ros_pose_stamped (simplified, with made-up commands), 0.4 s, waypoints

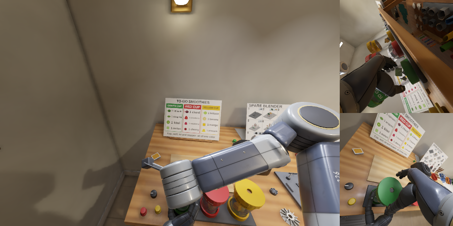R 359 -24 181, 0 0 -100, 94 -35 0, 96, tips 15 -13 123, 24 106 124, 7 106 125, -10 41 63, -22 39 57. L 355 -20 67, 98 1 -17, -1 100 0, 58, tips 17 -12 125, 22 -84 125, 4 -85 125, -12 -86 121, -28 -86 109. Base. Camera 122 10 614, 86 8 -50, 9 -100 0
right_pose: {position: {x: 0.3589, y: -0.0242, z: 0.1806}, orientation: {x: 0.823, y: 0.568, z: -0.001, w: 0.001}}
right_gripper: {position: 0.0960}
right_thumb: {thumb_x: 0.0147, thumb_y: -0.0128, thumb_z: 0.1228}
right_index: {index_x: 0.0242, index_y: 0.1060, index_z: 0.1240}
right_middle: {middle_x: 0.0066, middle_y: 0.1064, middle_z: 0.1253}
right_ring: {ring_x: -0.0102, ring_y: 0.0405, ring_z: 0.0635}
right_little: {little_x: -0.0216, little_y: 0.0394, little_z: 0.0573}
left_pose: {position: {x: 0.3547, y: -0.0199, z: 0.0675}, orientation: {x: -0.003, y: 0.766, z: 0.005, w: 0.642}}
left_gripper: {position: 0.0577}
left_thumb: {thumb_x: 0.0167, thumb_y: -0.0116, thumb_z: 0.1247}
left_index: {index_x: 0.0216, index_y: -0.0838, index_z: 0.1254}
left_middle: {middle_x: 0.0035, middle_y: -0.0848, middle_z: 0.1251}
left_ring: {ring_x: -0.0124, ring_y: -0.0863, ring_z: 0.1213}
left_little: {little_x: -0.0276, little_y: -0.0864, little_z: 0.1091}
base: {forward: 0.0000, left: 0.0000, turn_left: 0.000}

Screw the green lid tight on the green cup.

right_pose: {position: {x: 0.3580, y: -0.0252, z: 0.1790}, orientation: {x: 0.533, y: 0.846, z: -0.002, w: -0.002}}
right_thumb: {thumb_x: 0.0143, thumb_y: -0.0133, thumb_z: 0.1226}
right_index: {index_x: 0.0241, index_y: 0.1060, index_z: 0.1240}
right_middle: {middle_x: 0.0065, middle_y: 0.1066, middle_z: 0.1252}
right_ring: {ring_x: -0.0102, ring_y: 0.0404, ring_z: 0.0662}
right_little: {little_x: -0.0215, little_y: 0.0394, little_z: 0.0593}
left_pose: {position: {x: 0.3553, y: -0.0211, z: 0.0664}, orientation: {x: -0.003, y: 0.767, z: 0.004, w: 0.642}}
left_gripper: {position: 0.0431}
left_thumb: {thumb_x: 0.0207, thumb_y: -0.0716, thumb_z: 0.0977}
left_index: {index_x: 0.0206, index_y: -0.0479, index_z: 0.1164}
left_middle: {middle_x: 0.0039, middle_y: -0.0653, middle_z: 0.1210}
left_ring: {ring_x: -0.0119, ring_y: -0.0769, ring_z: 0.1205}
left_little: {little_x: -0.0275, little_y: -0.0814, little_z: 0.1097}
